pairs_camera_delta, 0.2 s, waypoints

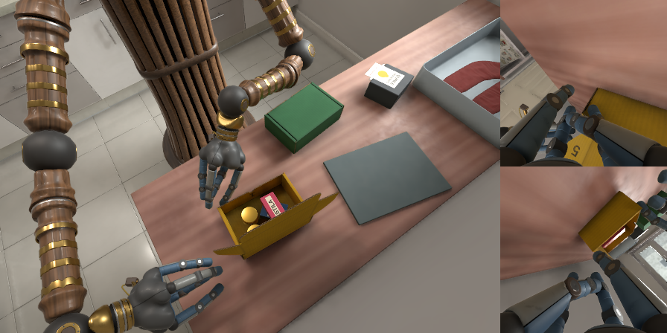R -106 274 636, 76 -10 64, 45 -63 -63, 0, tips 0 28 159, 32 5 190, -1 34 188, -32 4 189. L -105 85 784, -21 91 35, 31 -27 91, 0, tips 0 -28 160, 32 -6 190, -1 -37 190, -29 -3 189. Base. Camera 1575, -8 -46 -89

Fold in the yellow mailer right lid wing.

R: position x=+18 y=-13 z=-6 rotation rx=-0.4 ry=-0.1 rz=+0.4 thumb thumb_x=+0 thumb_y=+1 thumb_z=-1 index index_x=+0 index_y=+0 index_z=+0 middle middle_x=+0 middle_y=+1 middle_z=+0 ring ring_x=-1 ring_y=+0 ring_z=+0 | L: position x=+2 y=-1 z=+0 rotation rx=+0.0 ry=-0.2 rz=-0.4 thumb thumb_x=+0 thumb_y=-2 thumb_z=-2 index index_x=+1 index_y=+0 index_z=+0 middle middle_x=+0 middle_y=+5 middle_z=-1 ring ring_x=-3 ring_y=+0 ring_z=+0 | base forward=+0 left=+0 turn_left=+0.0
